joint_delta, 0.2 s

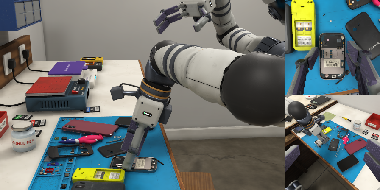R joints 153 88 111 134 119 68 20, 341 -198 280, 63 60 -50, 66 -75 -5, 120. L joints 134 22 83 104 85 79 74, 474 28 33, 32 -8 -94, -16 -99 2, 58. Torso joints 329. Camera 498 662 374, -8 -95 -31, -100 8 0

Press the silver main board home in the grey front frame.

L504500503499505503498479
